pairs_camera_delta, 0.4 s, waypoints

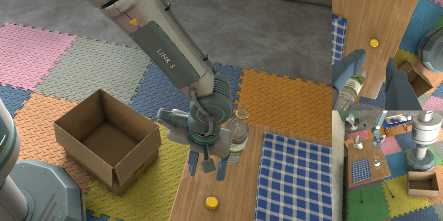R 73 142 762, -4 66 75, -97 -19 12, 50. Camera 1321, 2 -66 -75

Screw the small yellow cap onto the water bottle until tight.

position x=+31 y=+79 z=+50 rotation rx=+0.4 ry=-13.3 rz=-16.1
